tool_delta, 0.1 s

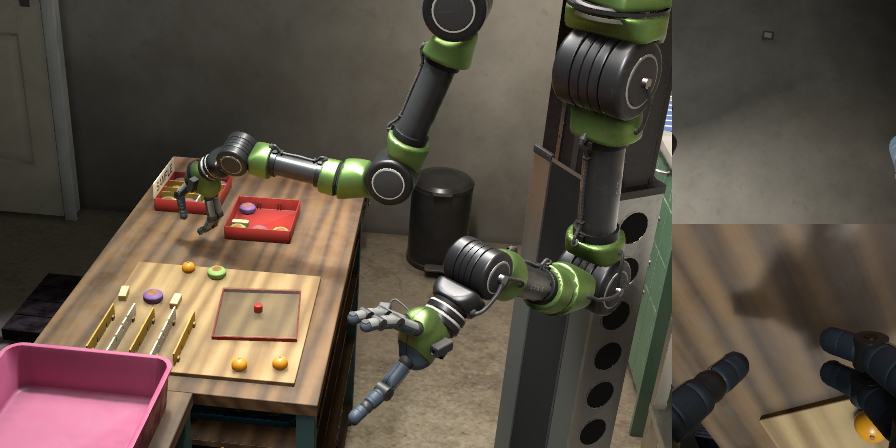R -299 941 1879, -23 96 14, 83 27 -49, 43, tips 0 -30 145, 12 30 146, -12 29 147. L 54 689 960, -74 0 -67, 0 100 0, 126, tips 0 75 145, 12 -74 147, -12 -74 147. Base. Camera 1023, 1 45 89, 100 -3 0

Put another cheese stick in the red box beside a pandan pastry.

R418505498488495483501t500500500i500499500m500500500 L500500500i500500500m500500500 B500500500
